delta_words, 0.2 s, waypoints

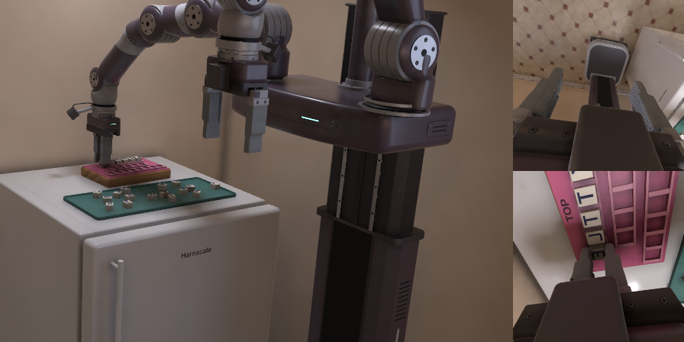R -388 500 1882, 0 100 1, 70 0 -71, 20. L -20 234 1072, 0 100 0, -65 0 76, 94. Base. Camera 554, 2 26 97, 100 -8 0

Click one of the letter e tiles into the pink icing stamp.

R down 4 tipaway 0 close 20 L right 0 tipaway 0 B500500500
